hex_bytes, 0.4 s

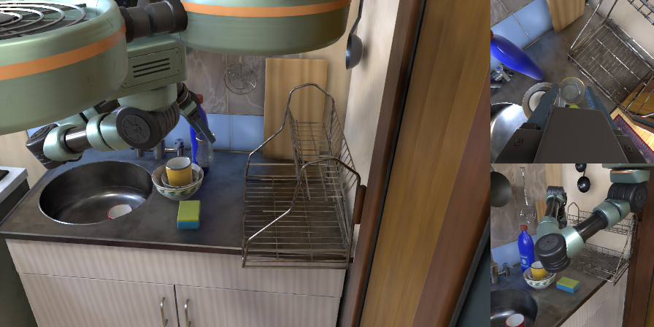R -113 575 1099, 40 87 30, 61 -1 -79, 55. Camera 809, 0 52 85, 100 0 0

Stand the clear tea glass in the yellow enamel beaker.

71B55979EA6E8103AE615
